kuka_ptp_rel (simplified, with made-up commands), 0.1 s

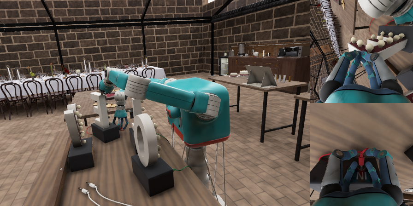R joints 79 68 -75 118 85 -75 -7, 443 -236 48, 14 7 -99, 26 96 11, 33, tips 0 -23 123, 23 0 123, 0 24 123, -23 0 123. L joints 114 24 -76 74 -83 40 -119, 517 -188 314, 35 -75 -56, -80 7 -59, 0, tips 0 6 124, 6 0 123, 0 -6 124, -3 0 122. Torso joints 349. Base. Camera 419 1020 546, -17 -95 -27, -98 20 -8

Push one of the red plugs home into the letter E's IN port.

R: PTP_REL {A1 0.10, A2 0.13, A3 0.10, A4 -0.02, A5 0.21, A6 -0.11, A7 -0.14}
